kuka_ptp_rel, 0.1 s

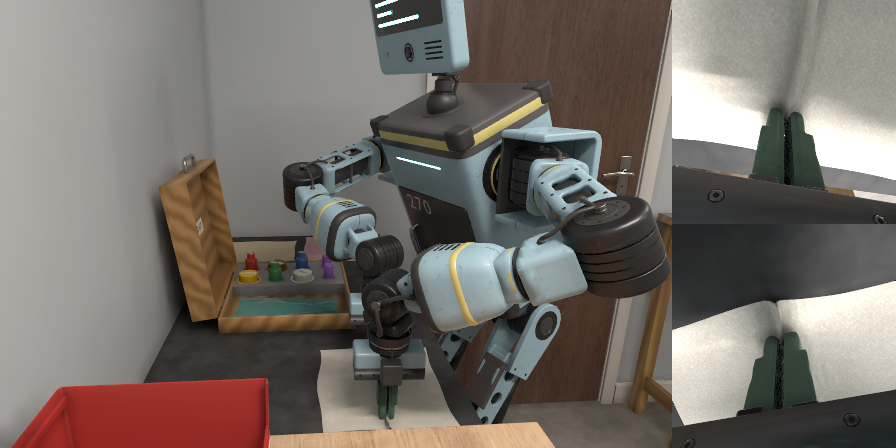R joints 103 -12 -106 89 -101 76 36, 328 140 813, 0 0 -100, -92 38 -1, 3. L joints 113 62 -116 119 76 -66 -53, 400 304 813, 0 -1 -100, -92 38 0, 3. Torso joints 432. Base. Camera 755 883 1332, -40 -87 -28, -91 41 0

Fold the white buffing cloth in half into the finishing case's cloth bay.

R: PTP_REL {A1 0.15, A2 -0.03, A3 0.13, A4 0.06, A5 0.05, A6 0.10, A7 0.07}
L: PTP_REL {A1 0.09, A2 0.11, A3 0.07, A4 0.18, A5 0.00, A6 -0.04, A7 0.05}
